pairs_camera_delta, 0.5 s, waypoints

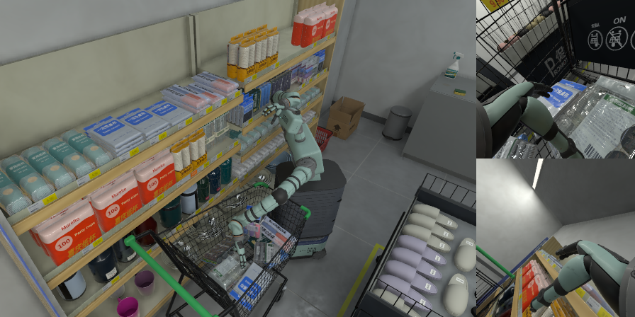R 158 -206 1667, -59 81 -1, -45 -34 -82, 81, tips 13 -10 103, 18 89 104, 3 90 105. L -8 566 1815, -24 82 53, -55 -56 62, 81, tips 12 23 98, 19 -101 98, 3 -101 104. Camera 2261, 3 -78 -62

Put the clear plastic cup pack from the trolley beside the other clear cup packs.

R: position x=+0 y=+1 z=+1 rotation rx=-0.1 ry=-0.2 rz=+0.1 thumb thumb_x=+0 thumb_y=+0 thumb_z=+0 | L: position x=-9 y=+48 z=+24 rotation rx=+0.7 ry=-1.9 rz=+1.7 thumb thumb_x=+0 thumb_y=+1 thumb_z=-1 middle middle_x=+0 middle_y=+0 middle_z=+0
